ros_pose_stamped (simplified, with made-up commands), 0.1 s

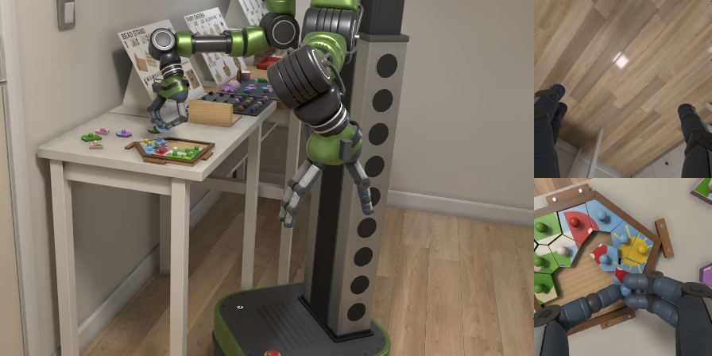R 391 -182 55, 24 7 -97, 63 -77 10, 2, tips 0 -10 129, 12 9 130, -12 8 130. L 341 703 170, 0 0 -100, -100 0 0, 126, tips 0 75 145, 12 -74 147, -12 -74 147. Base. Camera 831 1563 589, -38 -86 -35, -92 38 6
right_pose: {position: {x: 0.3913, y: -0.1819, z: 0.0553}, orientation: {x: 0.933, y: 0.338, z: 0.127, w: 0.009}}
right_gripper: {position: 0.0019}
right_thumb: {thumb_x: 0.0000, thumb_y: -0.0103, thumb_z: 0.1289}
right_index: {index_x: 0.0115, index_y: 0.0089, index_z: 0.1304}
right_middle: {middle_x: -0.0115, middle_y: 0.0085, middle_z: 0.1304}
left_pose: {position: {x: 0.3409, y: 0.7026, z: 0.1704}, orientation: {x: 0.707, y: -0.707, z: 0.000, w: 0.001}}
left_gripper: {position: 0.1261}
left_thumb: {thumb_x: 0.0000, thumb_y: 0.0752, thumb_z: 0.1454}
left_index: {index_x: 0.0115, index_y: -0.0741, index_z: 0.1465}
left_middle: {middle_x: -0.0115, middle_y: -0.0741, middle_z: 0.1465}
base: {forward: 0.0000, left: 0.0000, turn_left: 0.000}

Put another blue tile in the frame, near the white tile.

right_pose: {position: {x: 0.3825, y: -0.1397, z: 0.0450}, orientation: {x: 0.973, y: 0.222, z: 0.046, w: -0.034}}
right_gripper: {position: 0.0000}
right_thumb: {thumb_x: 0.0000, thumb_y: -0.0086, thumb_z: 0.1282}
right_index: {index_x: 0.0115, index_y: 0.0077, index_z: 0.1298}
right_middle: {middle_x: -0.0115, middle_y: 0.0080, middle_z: 0.1306}
left_pose: {position: {x: 0.3412, y: 0.7026, z: 0.1703}, orientation: {x: 0.707, y: -0.707, z: 0.000, w: 0.001}}
